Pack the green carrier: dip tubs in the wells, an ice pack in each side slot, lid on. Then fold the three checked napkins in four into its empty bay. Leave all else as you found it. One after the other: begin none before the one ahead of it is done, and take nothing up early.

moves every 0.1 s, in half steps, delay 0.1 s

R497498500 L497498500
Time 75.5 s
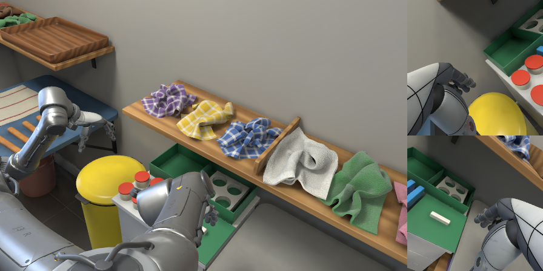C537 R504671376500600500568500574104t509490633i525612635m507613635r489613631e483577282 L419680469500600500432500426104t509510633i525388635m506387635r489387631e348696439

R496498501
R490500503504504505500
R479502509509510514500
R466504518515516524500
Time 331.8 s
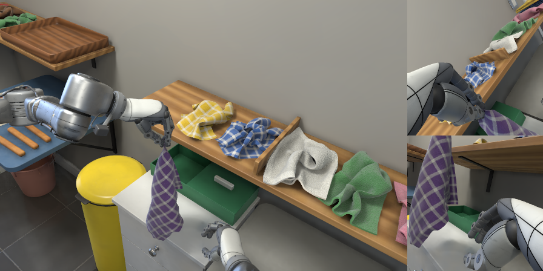C537 R516693383454576545518458589026t515530634i526571635m507572635r489543571e510628265 L483627411531594513411534471000t518455635i526444636m507448636r489454560e378628444

R487496503499510524500 L483498514498530504500t503476490
R486496501499510524500 L483498514497530503500t503476490e459490523
R484494503500510526500 L484498515498528501500t503476490
R484494503500512526500 L481498515500528503500t503476490
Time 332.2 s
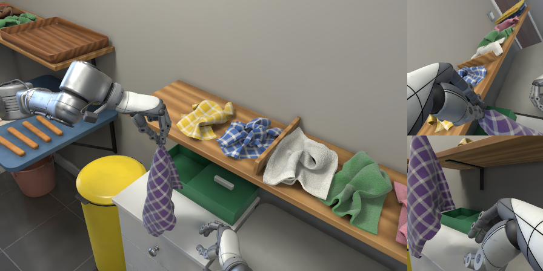C537 R513692384444568548532464587026t515530634i526571635m507572635r489543571e509630265 L481627414531595506405531491000t518455635i526444636m507448636r489454560e370626449

R487496503497512525500 L481498515500530503500t503476490
R485496504497510525500 L483496514500530503500t503476490
R484496503499510524500 L484498515498530504500t503476490
R484496503499512524500 L484498515497530503500t503476490
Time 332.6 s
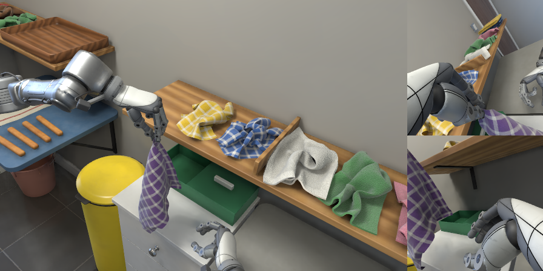C537 R510691385436557553545472585026t515530634i526571635m507572635r489543571e508633263 L477627417529596499405529511000t518455635i526444636m507448636r489454560e364622452

R484496503500512526500 L483498514498530501500t503476490
R484496503500510526500 L483496514500528503500t503476490
R484496503499510524500 L485496513500528503500t503476490
R484496503497510525500 L486498511500526503500t503476490
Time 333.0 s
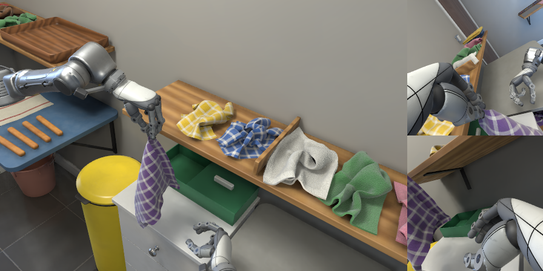C537 R507690386431544558556482581026t515530634i526571635m507572635r489543571e506636261 L475627420526596493409527531000t518455635i526444636m507448636r489454560e360619454

R484498503499512527500 L486498511500522503500t503476490
R484494503499512524500 L488496510498518501500t503476490
R484496503499510521500 L489498506498516501500t503476490
R486496501500508518500 L491498505498512501500t503476490
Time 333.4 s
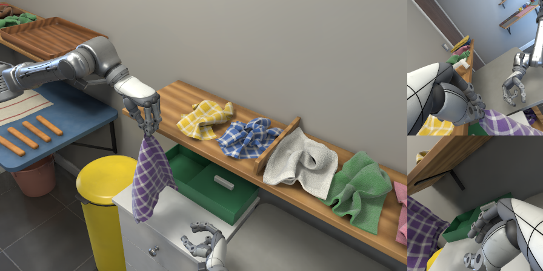C537 R504689387429532563565494576026t515530634i526571635m507572635r489543571e504640259 L472627422524596488415527545000t518455635i526444636m507448636r489454560e360618454

R488498502500506513500 L494498502500508500500t503476490
R493498501499504508500 L497498503500504500500t503476490
Lt503476490
Lt503476490
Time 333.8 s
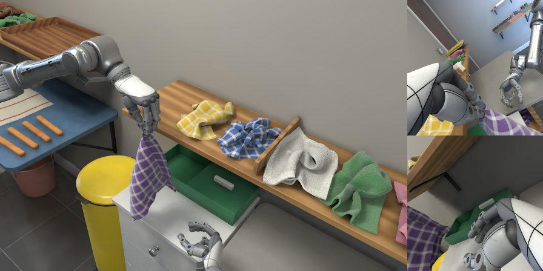C537 R503689387429526566568500573026t515530634i526571635m507572635r489543571e503642258 L472627423523596487417526549000t518455635i526444636m507448636r489454560e360617454

R497498500 Lt503476490
Lt503476490
Lt503476490
Lt503476490
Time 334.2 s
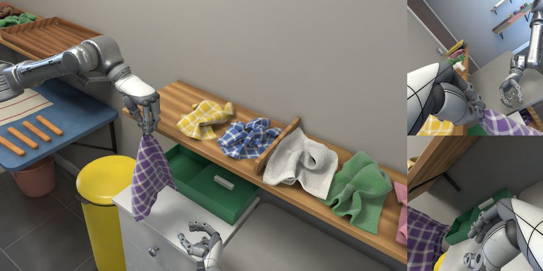C537 R503689387429526566568500573026t515530634i526571635m507572635r489543571e503642258 L472627423523597487417526549000t518455635i526444636m507448636r489454560e360617454

Lt503476490
Lt503476490
Lt503476490
Lt503476490
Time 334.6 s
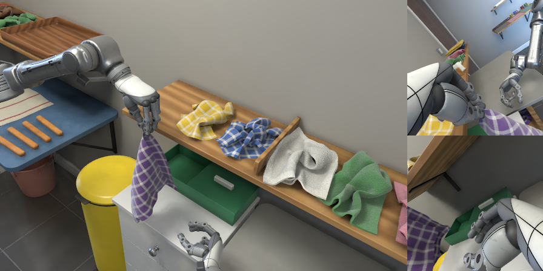C537 R503689387429526566568500573026t515530634i526571635m507572635r489543571e503642258 L472627423523597487417526549000t518455635i526444636m507448636r489454560e360617454

Lt503476490
Lt503476490
Lt503476490
Lt503476490
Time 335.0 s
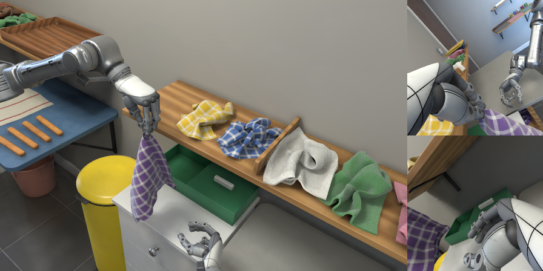C537 R503689387429526566568500573026t515530634i526571635m507572635r489543571e503642258 L472627423523597487417526549000t518455635i526444636m507448636r489454560e360617454

Lt503476490
Lt503476490
Lt503476490
Lt503476490
